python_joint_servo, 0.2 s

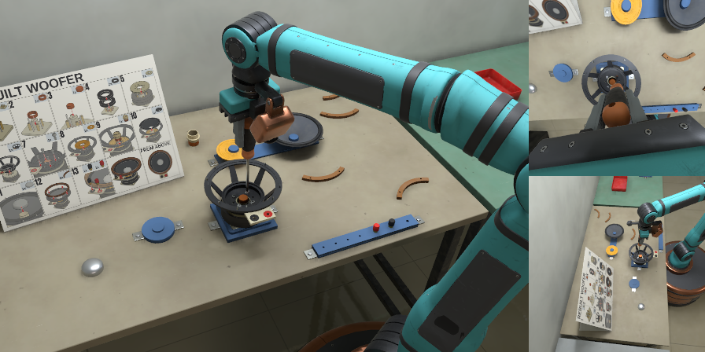R joints -36 -16 111 -2 83 -161, 419 253 218, 5 1 -100, 30 -95 1, 33. Camera -450 467 901, 72 -21 -66, -25 -97 3
arm.servo_j([-0.629, -0.285, 1.939, -0.027, 1.440, -2.817])
arm.gripper.move(0.033)

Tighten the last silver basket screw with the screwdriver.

arm.servo_j([-0.640, -0.276, 1.936, -0.044, 1.452, -2.347])
arm.gripper.move(0.023)
